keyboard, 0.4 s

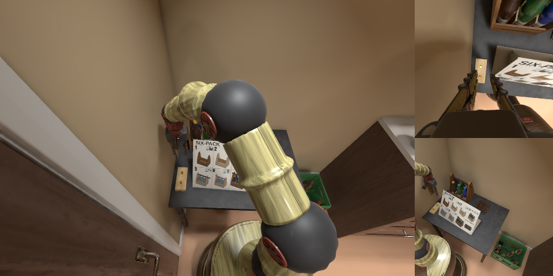R -131 759 492, 0 100 1, 99 0 12, 32. Base. Camera 1763, 0 79 61, 100 0 0

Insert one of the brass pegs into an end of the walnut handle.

> a12 f92 s10 k1 e6 l1
